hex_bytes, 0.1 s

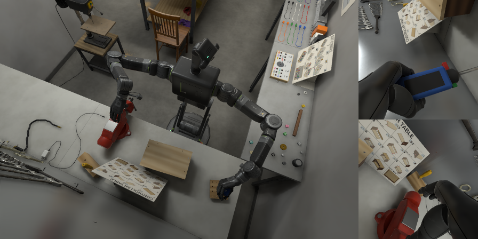R -371 1048 506, -16 98 7, -41 0 -91, 96, tips 15 -12 123, 21 105 124, 4 106 125, -13 107 121, -28 104 102. L 234 1100 19, -21 54 -82, 97 4 -22, 8, tips 13 -33 123, 21 -63 124, 5 -48 123, -13 -55 121, -28 -55 109. Base. Camera 1380, -1 91 41, 100 1 0

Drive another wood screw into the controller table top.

80080080080080080000F80080080080080080080080080080080080080080080085D8EE87A7747ED7BFFFF800800800800800800800800800800800800800800800800800800
